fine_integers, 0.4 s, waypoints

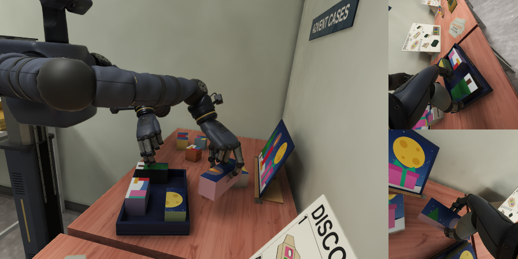R 644 -217 128, 0 0 -100, 85 -53 0, 46, tips 15 15 124, 24 76 125, 6 76 125, -10 43 56, -22 42 51. L 418 -121 94, 31 5 -95, -17 98 0, 62, tips 15 -8 125, 23 -85 125, 6 -85 125, -10 -42 58, -22 -41 53. Base. Camera 600 -798 418, -7 95 -31, 99 10 7
64423,-21708,12803,27448,15223,55,4569,1525,1509,12446,2409,7552,12524,641,7603,12505,-994,4294,5584,-2187,4224,5051,41769,-12066,9391,-2464,28138,354,6210,1460,-760,12463,2348,-8486,12547,561,-8454,12546,-961,-4167,5802,-2191,-4079,5272,0,0,0

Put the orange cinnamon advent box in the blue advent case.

58119,-18942,13673,24616,19455,36,3106,1605,2674,12247,2348,6890,12423,622,7048,12385,-1005,4319,5573,-2152,4225,5045,47386,-2284,10486,-9046,28374,762,6698,1465,-509,12457,2346,-8785,12537,661,-8797,12544,-969,-4051,6508,-2164,-3988,5764,2,0,0
